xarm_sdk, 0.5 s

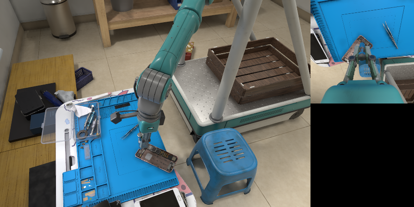R 771 504 78, 15 -1 -99, -7 -100 0, 14. Camera 859 896 673, -21 -66 -72, -95 30 1
arm.set_servo_cartesian([770.7, 504.0, 77.7, 180.0, -8.6, -4.2])
arm.set_gripper_position(124)

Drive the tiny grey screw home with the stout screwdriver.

arm.set_servo_cartesian([772.1, 507.1, 76.0, 179.8, -8.5, -26.9])
arm.set_gripper_position(45)
